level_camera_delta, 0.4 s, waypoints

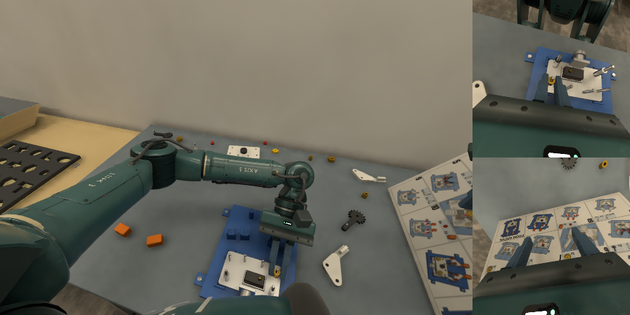R 452 319 194, -1 100 -1, 29 1 96, 77. L 89 453 161, -21 71 -68, -95 0 30, 13. Base. Head 17 40. Camera 487, 0 64 76, 100 0 0

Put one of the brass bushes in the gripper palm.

R500500500 L500500500500500500515 B500500500 E499500
